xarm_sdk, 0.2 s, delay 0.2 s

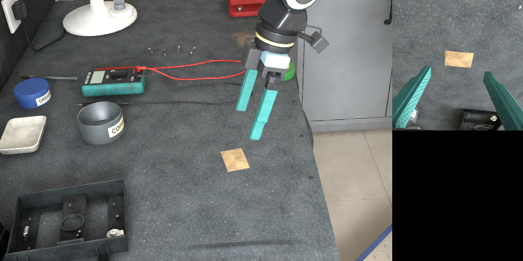R 554 -311 85, 26 -17 -95, 54 84 0, 80. Camera 1116 214 618, -52 -62 -58, -72 69 -9
arm.set_servo_cartesian([553.6, -311.5, 85.0, 179.8, 18.0, 146.9])
arm.set_gripper_position(850)

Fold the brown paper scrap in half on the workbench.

arm.set_servo_cartesian([560.7, -329.3, 56.3, 179.9, 10.5, 147.0])
arm.set_gripper_position(397)
